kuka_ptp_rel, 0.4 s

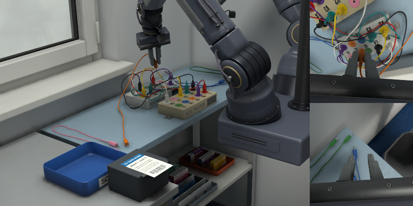R joints -10 38 -11 100 -37 75 -23, 395 -296 126, -38 -41 -83, -74 67 0, 25. L joints -11 39 10 92 -20 45 -3, 522 34 167, 15 -26 -95, 57 81 -13, 13. Torso joints 519. Base. Camera -616 1417 707, 59 -72 -36, -78 -63 -3

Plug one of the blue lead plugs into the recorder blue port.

R: PTP_REL {A1 0.52, A2 14.46, A3 -4.08, A4 -6.23, A5 -5.33, A6 5.18, A7 1.39}
L: PTP_REL {A1 -4.52, A2 3.09, A3 -3.52, A4 7.51, A5 -5.92, A6 -25.54, A7 3.40}
L: GRIP(0.0)
